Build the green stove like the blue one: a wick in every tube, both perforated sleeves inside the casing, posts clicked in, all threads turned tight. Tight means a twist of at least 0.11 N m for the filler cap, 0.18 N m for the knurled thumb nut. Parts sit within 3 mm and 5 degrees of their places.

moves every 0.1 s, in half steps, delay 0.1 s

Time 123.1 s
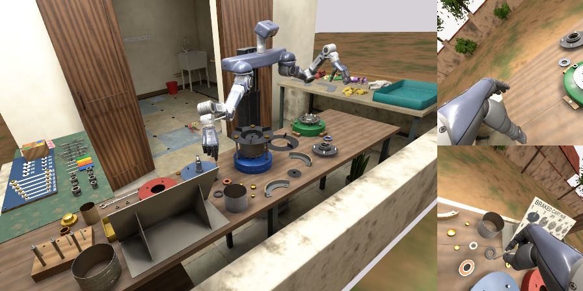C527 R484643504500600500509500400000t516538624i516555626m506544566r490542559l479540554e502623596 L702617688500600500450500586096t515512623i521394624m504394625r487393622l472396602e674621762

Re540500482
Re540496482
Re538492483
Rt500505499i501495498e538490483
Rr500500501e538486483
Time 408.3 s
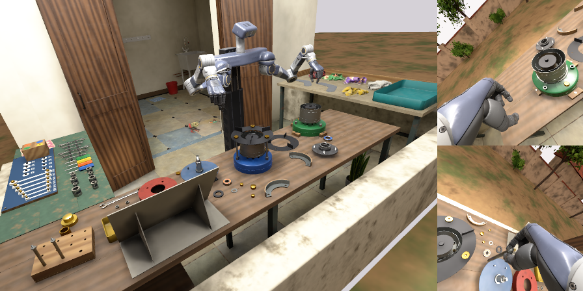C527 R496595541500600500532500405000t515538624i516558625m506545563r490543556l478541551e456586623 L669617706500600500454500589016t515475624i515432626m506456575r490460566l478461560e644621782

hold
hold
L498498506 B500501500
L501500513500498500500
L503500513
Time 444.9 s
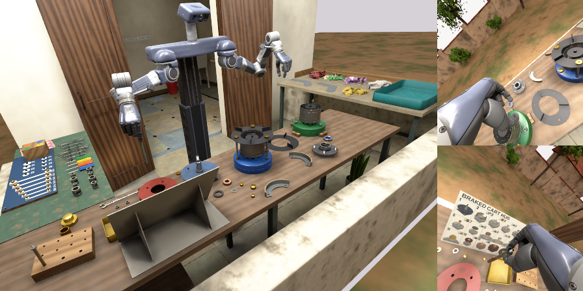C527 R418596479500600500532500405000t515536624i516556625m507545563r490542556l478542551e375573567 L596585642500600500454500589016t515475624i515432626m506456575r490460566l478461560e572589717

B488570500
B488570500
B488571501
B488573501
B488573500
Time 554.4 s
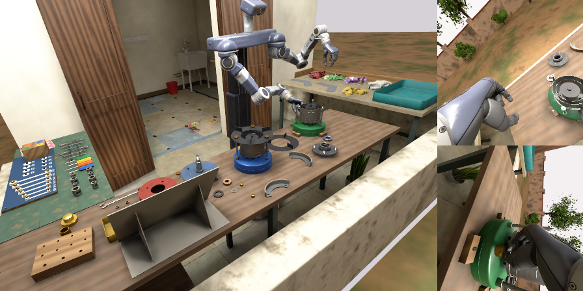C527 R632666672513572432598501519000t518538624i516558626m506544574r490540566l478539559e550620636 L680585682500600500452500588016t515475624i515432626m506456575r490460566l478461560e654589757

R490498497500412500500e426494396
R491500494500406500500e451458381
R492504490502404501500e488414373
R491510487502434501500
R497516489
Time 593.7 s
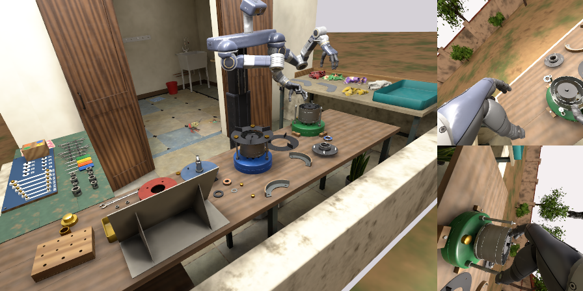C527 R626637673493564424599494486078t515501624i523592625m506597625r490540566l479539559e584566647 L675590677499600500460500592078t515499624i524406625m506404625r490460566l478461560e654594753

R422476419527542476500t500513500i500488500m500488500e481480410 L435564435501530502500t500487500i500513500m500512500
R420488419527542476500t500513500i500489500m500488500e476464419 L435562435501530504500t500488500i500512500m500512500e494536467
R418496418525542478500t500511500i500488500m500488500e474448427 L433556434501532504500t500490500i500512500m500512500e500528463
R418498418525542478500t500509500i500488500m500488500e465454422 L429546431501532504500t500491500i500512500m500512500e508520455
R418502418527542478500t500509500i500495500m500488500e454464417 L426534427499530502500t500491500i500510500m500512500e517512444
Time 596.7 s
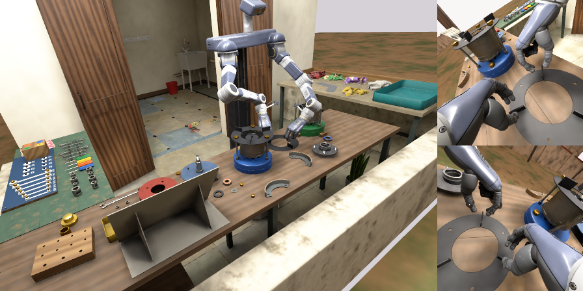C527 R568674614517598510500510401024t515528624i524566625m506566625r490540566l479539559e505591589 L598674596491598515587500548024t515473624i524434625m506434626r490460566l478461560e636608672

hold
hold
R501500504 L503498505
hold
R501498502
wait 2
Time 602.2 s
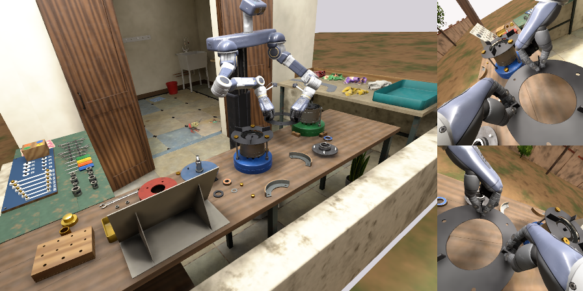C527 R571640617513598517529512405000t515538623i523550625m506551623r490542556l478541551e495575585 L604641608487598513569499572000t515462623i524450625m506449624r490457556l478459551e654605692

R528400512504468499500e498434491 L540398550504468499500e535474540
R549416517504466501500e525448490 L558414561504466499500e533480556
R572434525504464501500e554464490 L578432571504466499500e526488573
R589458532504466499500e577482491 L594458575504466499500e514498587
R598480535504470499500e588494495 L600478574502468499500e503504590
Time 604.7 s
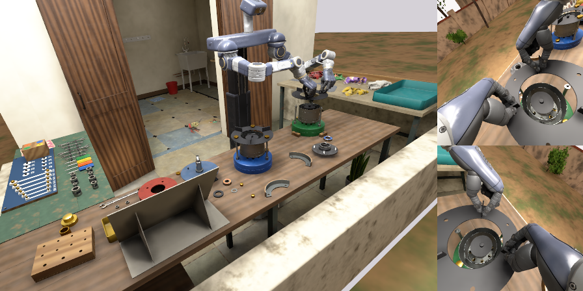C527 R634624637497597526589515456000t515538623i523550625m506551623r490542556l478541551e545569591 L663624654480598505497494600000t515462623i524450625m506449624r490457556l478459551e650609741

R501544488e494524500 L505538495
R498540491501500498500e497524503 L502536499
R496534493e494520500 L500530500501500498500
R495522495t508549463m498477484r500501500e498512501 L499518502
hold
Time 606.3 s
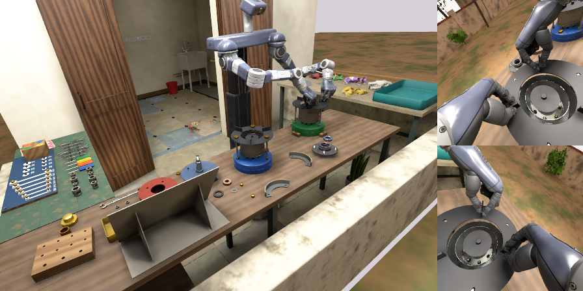C527 R634638635499597526589513456000t515538623i523550625m506550623r490543556l478541551e544576592 L664637653482598505497495600000t515462623i524450625m506449624r490457556l478459551e644614741

R495514495 L499510502
R495508497 L499504502
hold
hold
hold
hold
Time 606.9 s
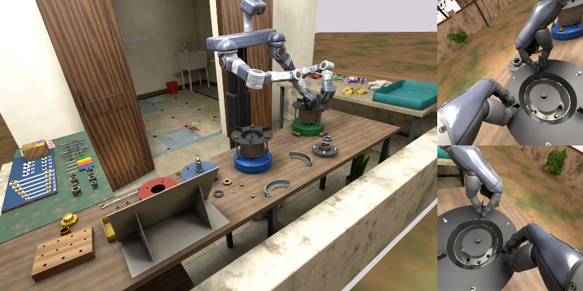C527 R634639635499597526589512456000t515538623i523550625m506550623r490543556l478541551e544577592 L664639653482598504496495600000t515462623i524450625m506449624r490457556l478459551e643614741

Lt508449462i489532478m498522485
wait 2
R497506497t502529486i496484492m499488493 Lt503470485i494518491m499512493
Rt499500500i500499500m500499500 Lt501500500i499500500m500501500
Rt500499500i500501500m500501500 Lt500501500i500498500m500499500
Rt500498499i500502499m500503500 Lt500502500i500497500m500497500
R495506497t500498499i500504499m500504500 Lt500502499i500497500m500496500
Rt500494500i501511500m500510502r500499502l500499501 Lt500506500i500490500m500491501r500501502l500501502
Rt500492501i501513501m500515503r500500504l501497503 Lt500508500i499487499m500486501r500503503l500501504
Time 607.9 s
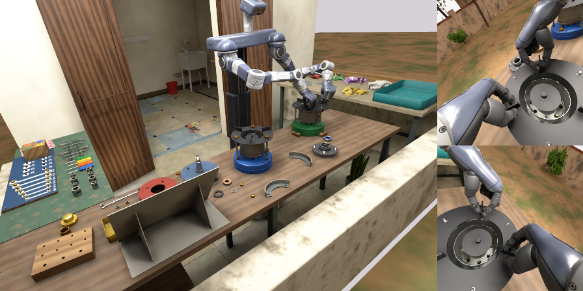C527 R634639635499597526589513456005t515534623i523554624m506553622r490543556l478541551e543577592 L664639653483598505497494600005t515466623i524445626m506446623r490457556l478459551e643614741

Rt500495501i500512501m500517504r500499504l501498505 Lt500505501i500491500m501485502r500501505l500501503
Ri500509501m500516504 Li500496500m501487502r500501503l501502503
Ri500506501m501514505r500497504 Lm501490502l501502503
Rm501513505r500498504l500500502 Lm500492503r500500502l501501503
Rm501513505r500499504 Lm500494503r500500502
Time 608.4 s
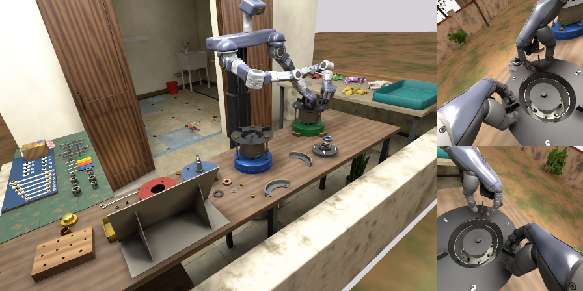C527 R634639635499597526589513456023t515528624i523568625m506564623r490540563l478539556e543577592 L664639653483598505496494600023t515472624i524435625m507432624r490459561l479462557e643614741

Ri500501500m501513505l501500502 Lm500495503r500500502
Ri500499500m501514505l501500502 Lr500500502l500500501
Ri500498500r500500501 Lm500496503r500500502l500500501
R499502498t500492501i500506500m500525504l500500501 L498496499r500500502
R499488498i500506500m500527504 L498482499m500496503
R499478498m500524502 L498468499
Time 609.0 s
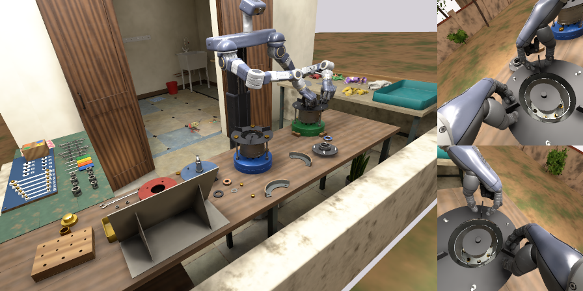C527 R634638635499597526589513456035t515524625i524572626m507575626r490540566l479539559e543576592 L664638653483598505497494600024t515472624i524435625m506430626r490459565l478461559e644613741

R499468498t500497500e501482496 L498460499m500504499
R483462493500506500500m500490499e490474489 L498448506501496498500m500505498e526476503
R455462484498516501500m500484499e470474482 L501428513499492496500m500505498e529468508
R427470472497528503500m500485499e450480476 L505410520500486494500e530462510
R407480461499536504500e434486474 L508402525500482494500m500501500e530456510
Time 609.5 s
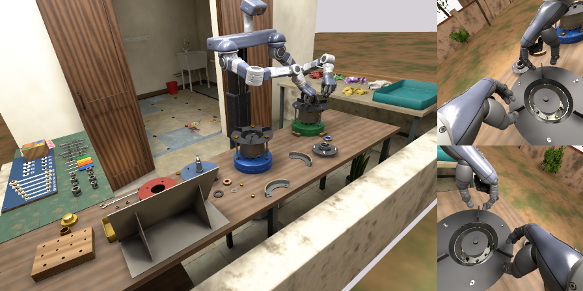C527 R628629632500597525585513448043t515519625i524574626m507579626r490540566l478539559e537570588 L665623655484599504492495600022t515472624i524435625m506434625r490459565l478461559e651606743

R398488456498538506500e428490477 L511400530500480492500e532450513
R396490456498540506500e427490480 L514400535501478490500e531446516
R395490458497540505500e426490484 L523418547500476492500
R393490457497540505500e424490490 L535446569498476491500
R393492457498542508500e425492494 L540456581499476489500
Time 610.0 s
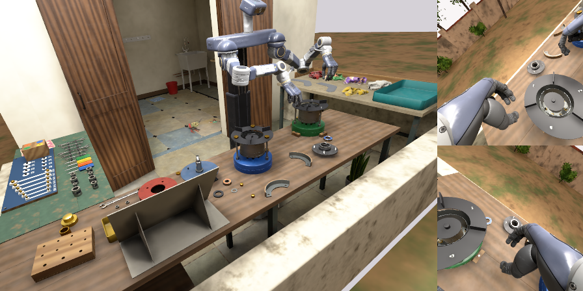C527 R601626620505597522560515421040t515519625i524574626m506575626r490540566l478539559e516567583 L671599665492600501471497596022t515472624i524435625m506435625r490459565l478461559e655595750

R395494458498542508500e424492498 L539446579501476490500
R396494456498540508500e420490504 L531440562500480492500
R394496455498540506500e413488510 L522446543500484494500
R394498455498540506500e409488515 L512462526501490496500
R396500456496540507500e412494520 L503480511501496498500
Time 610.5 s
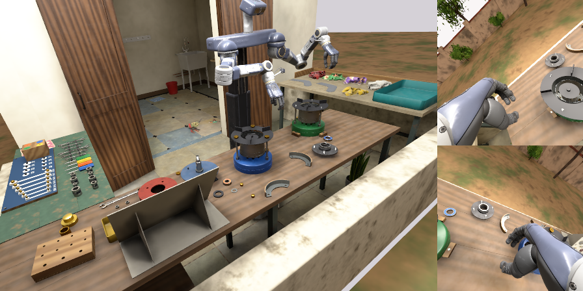C527 R574624608508598518525516404040t515519625i524574626m506575626r490540566l478539559e493565585 L680586682500600499454500589022t515472624i524435625m506435625r490459565l478461559e654588758

R396500456496540507500e412492528
R397500458498540506500e407490537
R397500458498540506500e410486544
R395500458498540506500e411484553
R395500458497540505500e419482557
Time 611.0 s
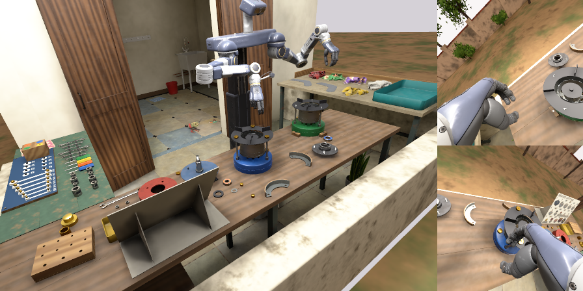C527 R546624596509599513487514402040t515519625i524574626m506575626r490540566l478539559e467562596 L681584682500600500453500588022t515472624i524435625m506435625r490459565l478461559e654588758

R397498458497540505500
R397498458496540507500
R398500456498540508500e447488560
R398500456498540506500e455486560
R397500458497540505500e455486560
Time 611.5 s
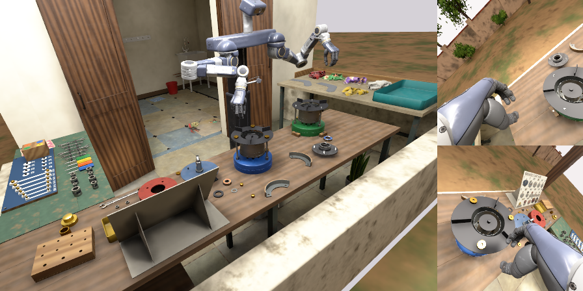C527 R518624583507599507451510414040t515519625i524574626m506575626r490540566l478539559e449558614 L680584682500600500453500588022t515472624i524435625m506435625r490459565l478461559e654588758

R397498458497540505500e467490553
R399500459497540505500e478492542
R399500459497540505500e482494537
R397498458498540508500e486496527
R397500458498540508500e488498522
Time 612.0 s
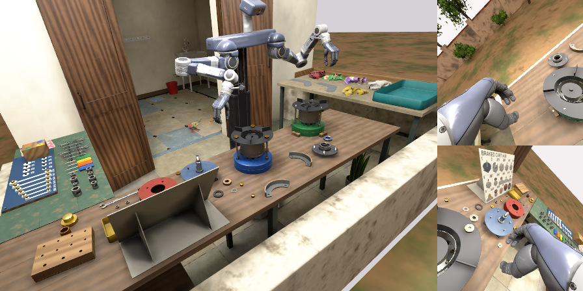C527 R490624571504600503422505438040t515519625i524574626m506575626r490540566l478539559e442556626 L680584682500600500453500588022t515472624i524435625m506435625r490459565l478461559e654588758

R400502457497540505500e492500514
R411522462497536505500e497512503
R431556471497528505500e503532490
R459586485499518504500e506548487
R483600493e508554486
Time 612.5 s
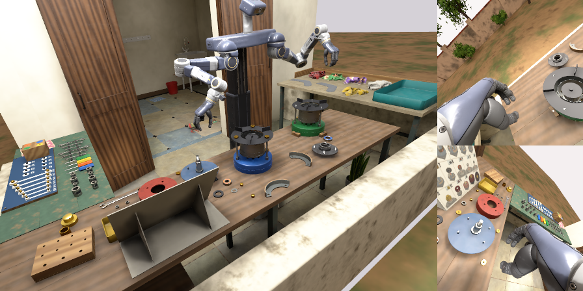C527 R467632561500600500406500466040t515519625i524574626m506575626r490540566l478539559e442562626 L680584682500600500453500588022t515472624i524435625m506435625r490459565l478461559e654587758

R498608501e512560487
R501610502e513562489
R501610502498500499500e518562488
R499608502e522562487
R499596502e522554489
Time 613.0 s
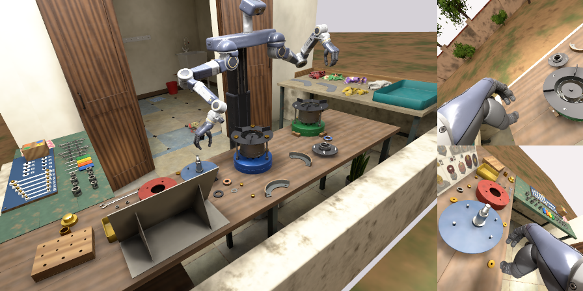C527 R466662560500600500405500468040t515519625i524574626m506575626r490540566l478539559e446579623 L680584682500600500453500588022t515472624i524435625m506435625r490459565l478461559e654588758

R499578502e519542491
R499550502
R499522502
hold
hold
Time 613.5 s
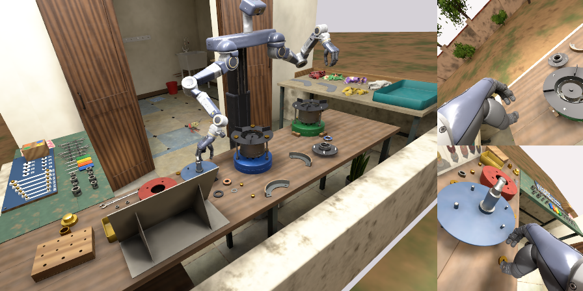C527 R466677561500600500405500467040t515519625i523574625m506575626r490540566l478539559e449585621 L680584682500600500453500588022t515472624i524435625m506435625r490459565l478461559e654588758

hold
Ri501501500
hold
R502504509
R503516521
R502526525
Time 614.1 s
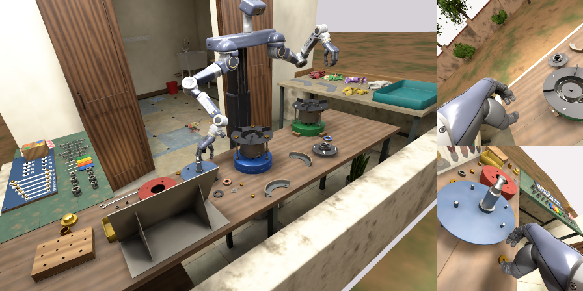C527 R466679562500600500405500467041t515519625i524574625m506575626r490540566l478539559e449586622 L680584682500600500453500588022t515472624i524435625m506435625r490459565l478461559e654588758

R501530519
R500532508
R499532504
R499524502i499500500
hold
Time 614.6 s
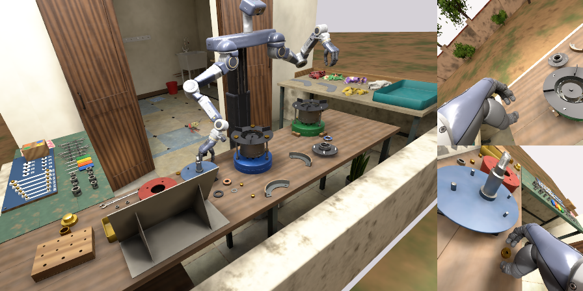C527 R467687565500600500405500467041t515519625i524575625m506574626r490540566l478539559e451591623 L680584682500600500453500588022t515472624i524435625m506435625r490459565l478461559e654588758

R499502502
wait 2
Rt500506500i500495500m500494500
hold
Ri500495500m500494500
Rt500507500i500495500m500494500
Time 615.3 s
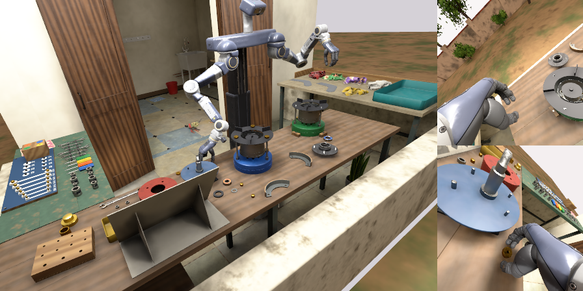C527 R467687565500600500406500467034t515521625i523570625m507569626r490540566l478539559e451591623 L681584682500600500453500588022t515472624i524435625m506435625r490459565l478461559e654588758

Ri500495500m500494500
Rt500507500i500495500m500494500
Rt500508499i500495500m500494500
Rt500509499i500495500m500494500
Rt500504499i500494500m500499499
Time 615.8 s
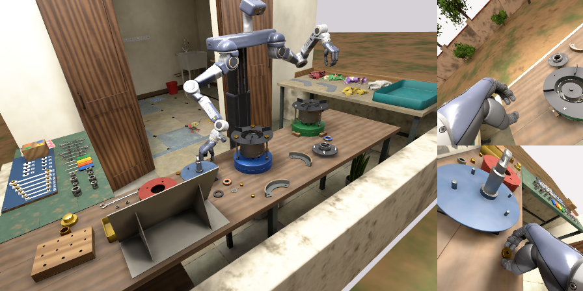C527 R467687565500600500405500467021t515526625i523563626m507561626r490540566l478539559e451591623 L681584682500600500453500588022t515472624i524435625m506435625r490459565l478461559e654588758

Rt501506499i500498500m500498499
Rt501512497i500497498m499495498r500501499l500500499
Rt502517495i499495497m499493497r500500497l501500497
Rt502519495i499493498m499492497
Rt501517495r500500497l501501497
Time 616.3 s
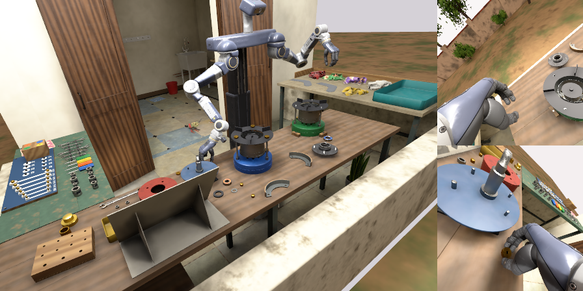C527 R467687565500600500405500467017t515529624i524562625m506558625r490540564l479539557e451591623 L681584682500600500453500588022t515472624i524435625m506435625r490459565l478461559e654588758

Rt501516496i498492498r500500497
Rm500495498r500500497l501501498
Ri498492497r500500497l500500498
R498496501e500492494
R498482501r500501497l500500498
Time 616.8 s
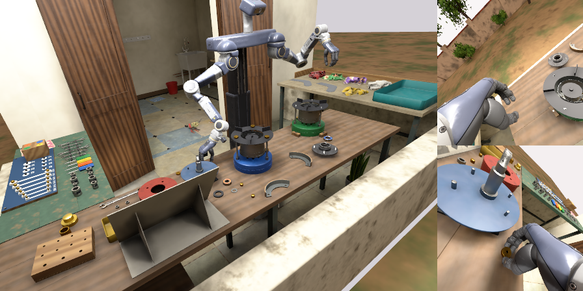C527 R467687565500600500405500467016t515529625i523562626m505557625r490540560l479540554e451591623 L680584682500600500453500588022t515472624i524435625m506435625r490459565l478461559e654588758

R500468500t501513496m501496498l500501498
R499462502t501510497i499493497m501497498r500501498
R499450502r500501499l500501499
R498426501i499493498l500501499e480458505
R499406502r499501499e478446506
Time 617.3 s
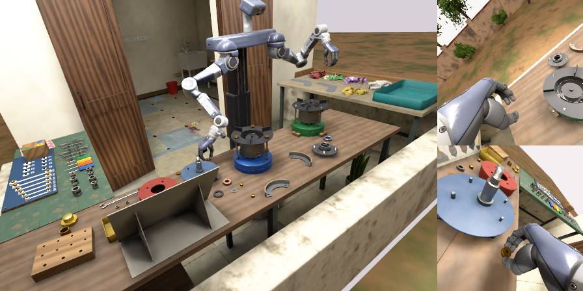C527 R467676565500600500405500467017t515529624i524562625m506558625r490541557l478541551e447584624 L680584682500600500453500588022t515472624i524435625m506435625r490459565l478461559e654588758

R499394502e477438508
R499390502t500513497i499492498m500496499r500501499e481440509
R499388502t501515496i499491497m500495498e482438512
R501390502500498500500i498491497e487438511
R505390503500496500500m499494498e488438513
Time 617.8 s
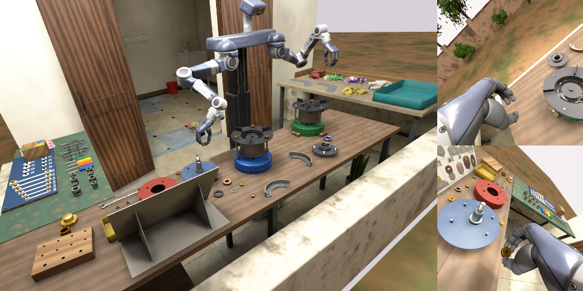C527 R467647565500600500405500467016t514529624i524562625m507558625r490542556l478542551e442567628 L680584682500600500453500588022t515472624i524435625m506435625r490459565l478461559e654588758

R525406515500488500500e491448510
R555436533500476500500e498462506
R581466546500464500500e500478500
R592486551500458500500e505490489
R597496555502458499500e513500474
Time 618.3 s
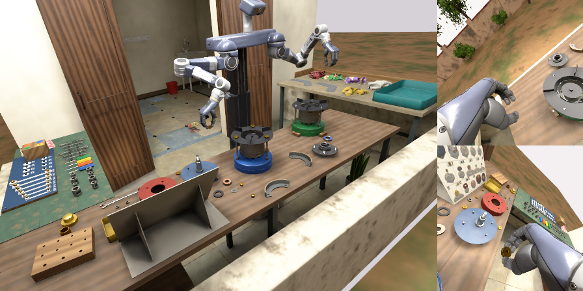C527 R480629572499600499415499448016t514529624i524562625m506558625r490543556l478542551e441558628 L680584682500600500453500588022t515472624i524435625m506435625r490459565l478461559e654588758

R597500555501458498500t501512497m500496498e515504467
R595502554501458498500t501510498i499493498m501497499e522512458
R595500554500458500500e532516442
R595500554500458500500e545518433
R597500555501456498500e553520427
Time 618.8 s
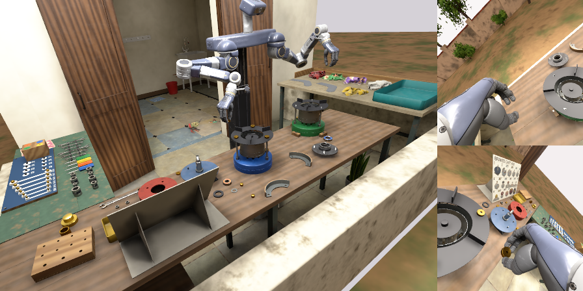C527 R507629587499600499442499419016t515529625i524562625m507558626r490543556l478542551e449561614 L680584682500600500453500588022t515472624i524435625m506435625r490459565l478461559e654588758

R597500555502458499500e569526419
R595500554500458500500e585532415
R595500554500458500500e603528416
R595500554500458500500e626502416
R597498555501456498500e644476427
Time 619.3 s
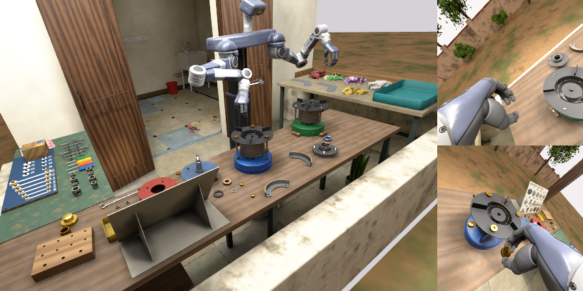C527 R533629601500600500478500402016t515529625i524562625m507558626r490543556l478542551e475566592 L680584682500600500453500588022t515472624i524435625m506435625r490459565l478461559e654588758

R597500555501456498500e644476443
R597500557502458501500e645478460
R595498554500458500500e636484478
R595498554501456498500e617500496
R595500556501456498500e601508502
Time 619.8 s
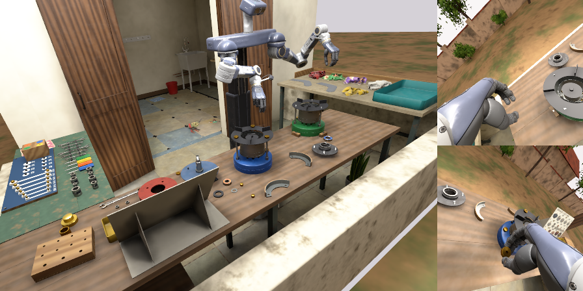C527 R560629616500600499518499402016t515529625i524562625m507558626r490543556l478542551e513562583 L681584682500600500453500588022t515472624i524435625m506435625r490459565l478461559e654588758

R595500554500458500500t501512497i498492498e597504509
R595502554500458500500t501513496i498492497m499496498e589500515
R595504554501458498500t501515496i498491497m499495498e578496519
R593502554502456499500e565496521
R594502552501456498500i499490497e554510521
